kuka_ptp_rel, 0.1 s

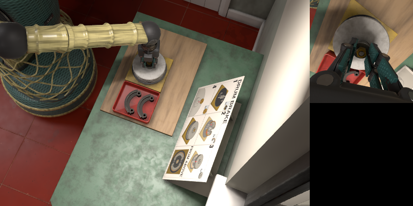R joints 141 11 44 99 -38 -62 115, 697 38 123, 0 0 -100, 89 47 0, 27. Torso joints 437. Camera 1114 -612 1766, -17 29 -94, 85 53 1

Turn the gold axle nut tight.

PTP_REL {A1 -1.23, A2 1.17, A3 1.96, A4 0.07, A5 -2.15, A6 -1.28, A7 -9.92}
